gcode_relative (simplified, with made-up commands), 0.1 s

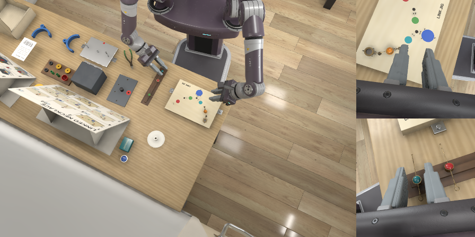R 366 -94 827, 26 71 -66, 94 -34 0, 29. L 460 183 902, 0 -65 -76, -100 0 0, 25. Base. Camera 955 234 2109, -28 -14 -95, -28 96 -5

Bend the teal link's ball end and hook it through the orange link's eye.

T1 G91 G1 X0.0 Y0.0 Z0.0 A0.0 B0.0 C-0.2 S28.6
